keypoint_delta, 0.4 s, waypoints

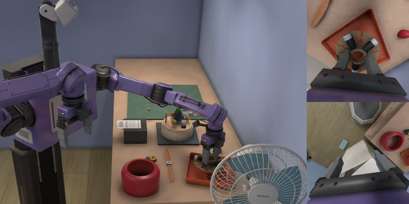R -230 666 1043, 0 100 0, 57 0 82, 94. L 267 927 1310, -1 100 0, 78 0 62, 50. Base. Camera 1803, 1 45 89, 100 -3 0

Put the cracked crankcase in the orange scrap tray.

R500500501 L501503499498500494507501503 B500500500
